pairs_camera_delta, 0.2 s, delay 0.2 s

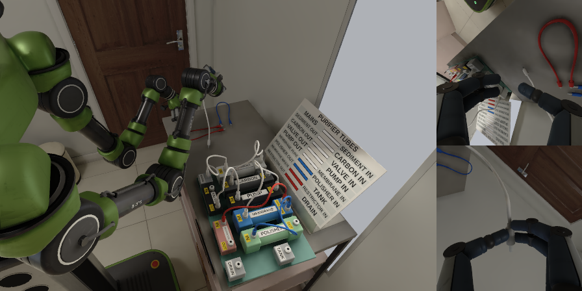R -18 -285 1020, 2 -52 85, -70 -62 -36, 3, tips 0 -9 125, 12 10 131, -12 12 132. L -158 -106 1208, 42 88 24, 33 -39 86, 26, tips 0 22 129, 12 -21 131, -12 -21 131. Base. Camera 1757, 1 -72 -70

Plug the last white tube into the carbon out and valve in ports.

R: position x=+0 y=-1 z=-2 grip=-3 thumb thumb_x=+0 thumb_y=+18 thumb_z=-14 index index_x=+0 index_y=-19 index_z=-13 middle middle_x=+0 middle_y=-22 middle_z=-15 | L: position x=+0 y=+0 z=+0 grip=+1 thumb thumb_x=+0 thumb_y=+0 thumb_z=+0 index index_x=+0 index_y=+0 index_z=+0 middle middle_x=+0 middle_y=+0 middle_z=+0 | base forward=+0 left=+0 turn_left=+0.0
